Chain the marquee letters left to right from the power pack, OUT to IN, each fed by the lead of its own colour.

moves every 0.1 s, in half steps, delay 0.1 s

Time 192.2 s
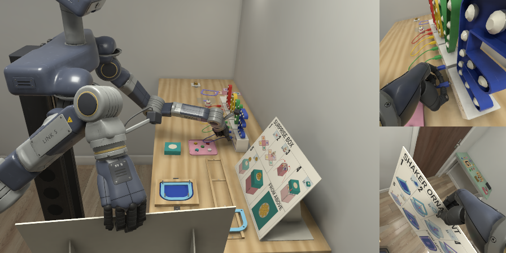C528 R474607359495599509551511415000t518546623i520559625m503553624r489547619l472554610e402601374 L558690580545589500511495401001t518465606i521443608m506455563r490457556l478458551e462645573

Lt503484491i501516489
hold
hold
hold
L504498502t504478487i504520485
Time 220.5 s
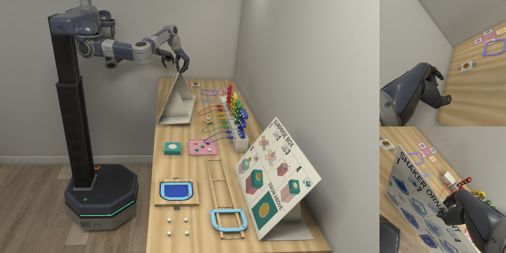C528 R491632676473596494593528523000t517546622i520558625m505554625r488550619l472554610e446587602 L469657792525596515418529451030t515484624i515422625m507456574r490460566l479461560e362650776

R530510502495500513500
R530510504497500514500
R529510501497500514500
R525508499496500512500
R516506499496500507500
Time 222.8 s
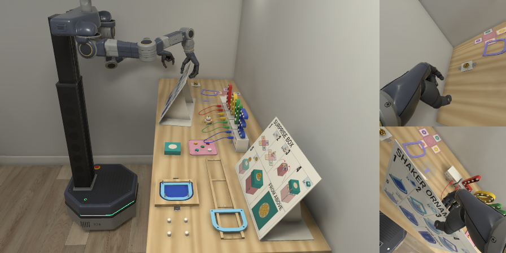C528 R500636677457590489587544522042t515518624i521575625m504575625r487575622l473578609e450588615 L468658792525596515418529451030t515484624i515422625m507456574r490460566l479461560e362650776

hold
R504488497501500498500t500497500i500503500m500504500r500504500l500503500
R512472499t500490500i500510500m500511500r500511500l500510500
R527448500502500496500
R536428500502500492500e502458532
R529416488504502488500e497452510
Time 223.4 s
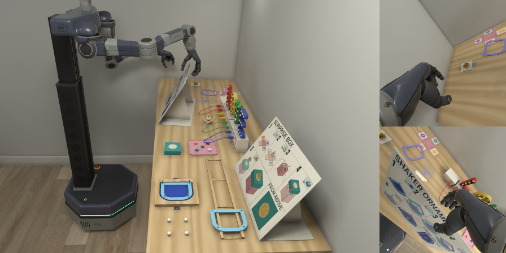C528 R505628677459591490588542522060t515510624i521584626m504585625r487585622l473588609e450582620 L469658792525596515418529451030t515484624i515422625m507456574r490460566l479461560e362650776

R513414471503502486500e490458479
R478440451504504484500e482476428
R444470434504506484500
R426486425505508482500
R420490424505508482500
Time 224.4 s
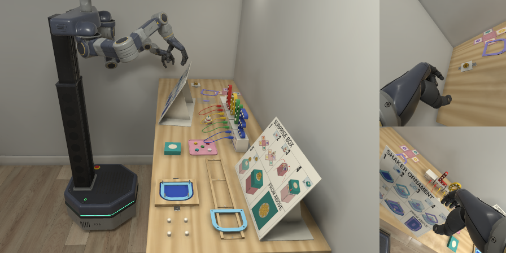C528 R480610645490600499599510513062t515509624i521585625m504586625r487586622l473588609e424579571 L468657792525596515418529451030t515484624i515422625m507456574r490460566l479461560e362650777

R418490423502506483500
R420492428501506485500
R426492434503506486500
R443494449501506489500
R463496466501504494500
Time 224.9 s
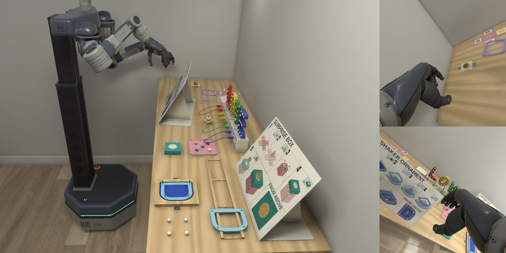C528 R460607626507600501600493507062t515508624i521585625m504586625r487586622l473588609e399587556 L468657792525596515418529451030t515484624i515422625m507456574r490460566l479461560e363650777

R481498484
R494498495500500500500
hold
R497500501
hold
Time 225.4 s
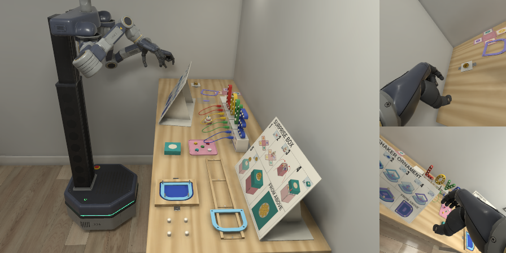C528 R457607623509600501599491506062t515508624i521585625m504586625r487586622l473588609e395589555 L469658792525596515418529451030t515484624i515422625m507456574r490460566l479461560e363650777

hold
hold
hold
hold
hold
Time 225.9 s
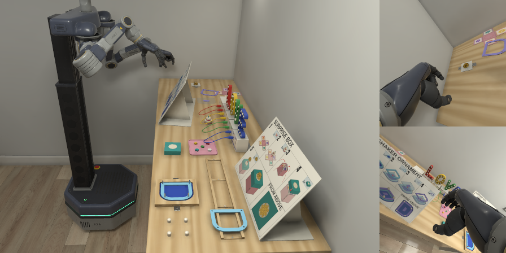C528 R457607623509600501599491506062t515508624i521585625m504586625r487586622l473588609e395589555 L468657792525596515418529451030t515484624i515422625m507456574r490460566l479461560e363650777

hold
hold
hold
hold
hold
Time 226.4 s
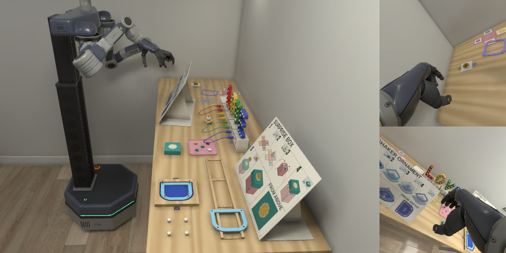C528 R457607623509600501599491506062t515508624i521585625m504586625r487586622l473588609e395589555 L468657792525596515418529451030t515484624i515422625m507456574r490460566l479461560e363650777

done
